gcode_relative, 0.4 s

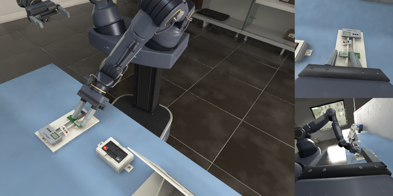R 325 -231 277, 29 95 -7, 95 -30 -11, 110. L 549 37 36, 74 -17 -65, -23 -97 0, 41. Base. Camera 947 460 636, -70 -28 -66, -43 90 7

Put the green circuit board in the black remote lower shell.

T2 G91 G1 X-0.3 Y0.2 Z-0.7 A0.0 B0.0 C0.0 S24.4
